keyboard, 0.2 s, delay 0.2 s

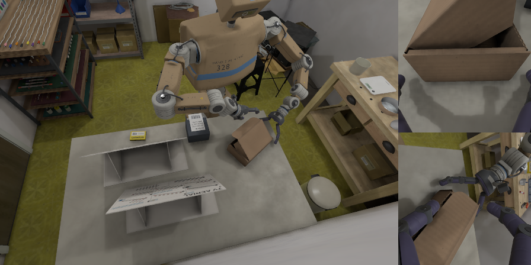R 306 800 602, 67 66 33, 71 -70 -5, 65, tips 0 -43 146, 0 39 146. L 423 945 583, -63 49 -60, -69 0 73, 126, tips 0 89 137, 0 -88 138. Base. Camera 973, 5 85 52, 100 -6 0

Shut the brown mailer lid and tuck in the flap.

R> d4 f1 s5 x1 L> a6 f3 s6 x1
